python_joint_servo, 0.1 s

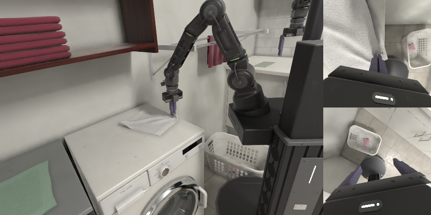R joints 91 -28 85 101 8 79 -8, 434 -197 1144, 0 0 -100, 0 -100 0, 110. L joints 67 -1 -4 129 -6 29 -36, 184 538 887, 8 5 -100, 51 -86 0, 3. Torso joints 580. Camera -745 458 1377, 89 14 -43, 11 -99 -10
right.servo_j([1.592, -0.493, 1.483, 1.765, 0.146, 1.382, -0.135])
right.gripper.move(0.110)
left.servo_j([1.167, -0.019, -0.071, 2.251, -0.112, 0.511, -0.628])
left.gripper.move(0.003)
torso.move(0.580)

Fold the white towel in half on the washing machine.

left.servo_j([1.167, 0.004, -0.075, 2.255, -0.106, 0.482, -0.636])
left.gripper.move(0.014)
